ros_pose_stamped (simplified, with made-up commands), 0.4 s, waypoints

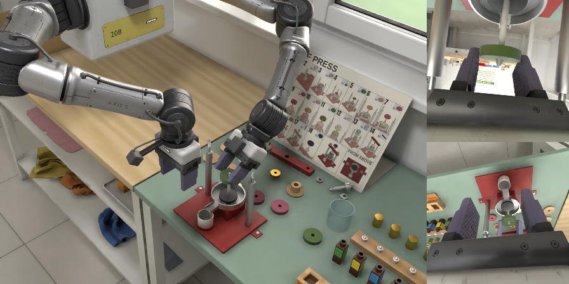R 541 -221 248, 0 0 -100, -100 0 0, 60. L 534 -53 147, -11 -66 -74, 99 -17 0, 49. Base. Camera 1176 -724 994, -56 54 -63, 68 73 2
right_pose: {position: {x: 0.5413, y: -0.2208, z: 0.2481}, orientation: {x: 0.707, y: -0.707, z: -0.002, w: 0.001}}
right_gripper: {position: 0.0604}
left_pose: {position: {x: 0.5344, y: -0.0532, z: 0.1475}, orientation: {x: 0.714, y: 0.601, z: -0.274, w: 0.230}}
left_gripper: {position: 0.0491}
base: {forward: 0.0000, left: 0.0000, turn_left: 0.000}

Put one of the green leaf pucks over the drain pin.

right_pose: {position: {x: 0.5411, y: -0.2207, z: 0.2482}, orientation: {x: 0.707, y: -0.707, z: 0.001, w: -0.001}}
left_pose: {position: {x: 0.5344, y: -0.0534, z: 0.0972}, orientation: {x: 0.713, y: 0.600, z: -0.278, w: 0.235}}
left_gripper: {position: 0.0466}
base: {forward: 0.0002, left: 0.0000, turn_left: 0.000}
